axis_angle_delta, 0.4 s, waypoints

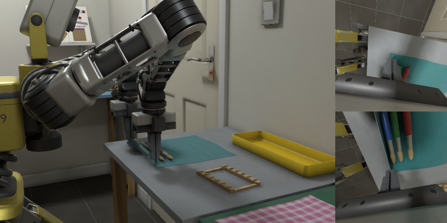R 314 -85 35, 0 0 -100, 100 1 0, 2. L 310 141 35, 0 0 -100, 100 1 0, 2. Base. Camera -8 -978 347, 37 91 -20, 93 -38 -1

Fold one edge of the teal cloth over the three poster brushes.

right position: 4.5 0.1 0.1; rotation: -0.89 0.42 -0.16 0.2; gripper: 0.3
left position: 4.6 0.2 0.1; rotation: 0.98 -0.19 -0.02 0.2; gripper: 0.4
base: 0.0 0.0 0.0
